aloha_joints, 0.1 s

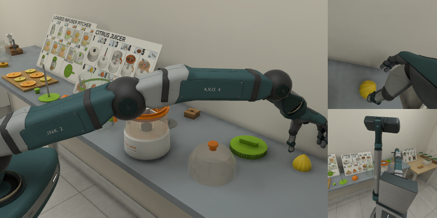R joints -15 65 30 42 0, 842 227 921, 9 3 -100, 96 26 10, 73, tips 15 2 125, 23 91 125, 6 91 125. Torso joints 521. Base. Camera 516 -548 1398, -8 89 -44, 100 9 -1
[-0.263, 1.140, 0.524, 0.734, 0.005, 0.76, 0.015, 0.002, 0.125, 0.023, 0.091, 0.125, 0.006, 0.091, 0.125, 0.521, 0.000, 0.000, 0.000]

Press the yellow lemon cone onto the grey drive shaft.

[-0.256, 1.128, 0.556, 0.730, 0.107, 0.76, 0.015, 0.002, 0.125, 0.023, 0.091, 0.125, 0.006, 0.091, 0.125, 0.521, 0.000, 0.000, 0.000]
